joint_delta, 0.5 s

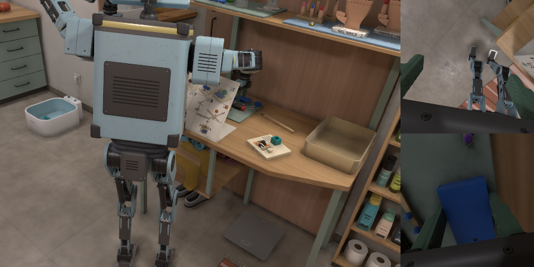R joints 91 39 -104 46 -83 66 -52, 584 -435 25, 1 -1 -100, 86 -51 1, 55. L joints -13 135 39 119 -54 73 -130, 380 261 358, 0 0 -100, 0 -100 0, 110. Torso joints 486. Base. Camera -1281 -305 900, 85 4 -53, 10 -99 8

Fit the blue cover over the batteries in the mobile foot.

R562575479607530519526494 L505500502502501502502500 T499 B500500500
